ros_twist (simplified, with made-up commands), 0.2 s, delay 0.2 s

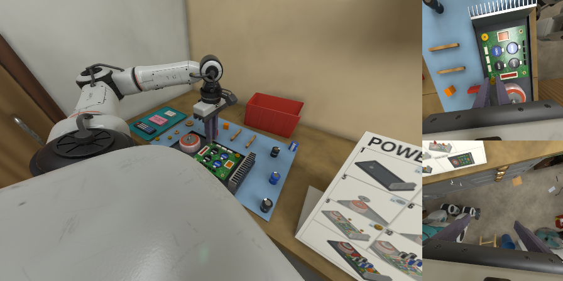R 275 -416 216, 0 0 -100, 0 -100 0, 128. L 347 432 67, 1 0 -100, -94 -33 -1, 17. Base. Head 58 42. Camera 115 71 440, 40 63 -67, 84 -54 0

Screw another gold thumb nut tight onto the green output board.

right_twist: {linear: {x: 0.000, y: 0.000, z: 0.000}, angular: {x: 0.00, y: 0.00, z: 0.00}}
right_gripper: {position: 0.128}
left_twist: {linear: {x: 0.000, y: 0.000, z: -0.008}, angular: {x: 0.00, y: 0.00, z: 0.00}}
left_gripper: {position: 0.000}
cmd_vel: {linear: {x: 0.000, y: 0.000}, angular: {z: 0.00}}
head: {pan: 0.00, tilt: 0.00}
